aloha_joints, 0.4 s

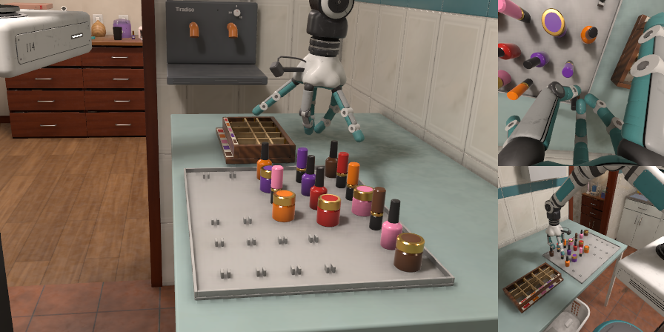R joints -20 51 84 5 48 -47, 616 225 115, -8 3 -100, 43 90 0, 12, tips 0 -14 146, 113 -37 129, 8 12 147, -8 11 147, -113 -37 129. Torso joints 858. Base. Camera 569 -847 394, -7 94 -33, 100 9 3
[-0.358, 0.890, 1.471, 0.080, 0.839, -0.820, 0.08, 0.000, -0.014, 0.146, 0.113, -0.037, 0.129, 0.008, 0.012, 0.147, -0.008, 0.011, 0.147, -0.113, -0.037, 0.129, 0.858, 0.000, 0.000, 0.000]

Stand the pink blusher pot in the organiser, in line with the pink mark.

[-0.269, 0.892, 1.463, 0.056, 0.813, -0.589, 0.07, 0.000, -0.014, 0.146, 0.112, -0.036, 0.130, 0.008, 0.012, 0.147, -0.008, 0.012, 0.147, -0.113, -0.037, 0.129, 0.858, 0.000, 0.000, 0.000]
